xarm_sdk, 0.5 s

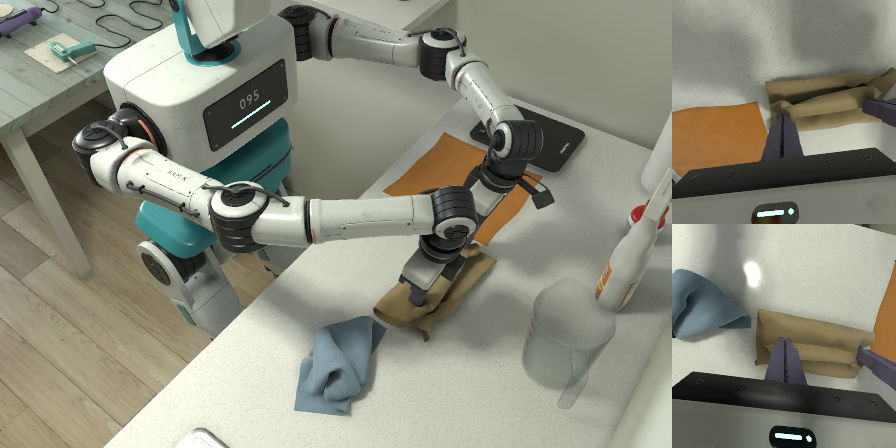R 551 -25 954, -19 6 -98, -4 100 7, 2. L 548 137 954, -18 -7 -98, 4 -100 7, 3. Base. Camera 864 -595 1837, -44 51 -74, 77 64 -3
right.set_servo_cartesian([551.4, -25.3, 953.8, 176.1, -10.6, -177.0])
right.set_gripper_position(16)
left.set_servo_cartesian([547.5, 137.0, 953.8, 176.1, 10.7, 1.3])
left.set_gripper_position(17)
base.move(0.0, 0.0, 0.0)

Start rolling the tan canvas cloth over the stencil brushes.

right.set_servo_cartesian([509.0, -27.1, 1006.4, 176.2, -6.0, -177.3])
right.set_gripper_position(5)
left.set_servo_cartesian([507.5, 136.2, 1006.5, 176.0, 6.1, 1.4])
left.set_gripper_position(0)
base.move(-0.1, 0.0, 0.0)
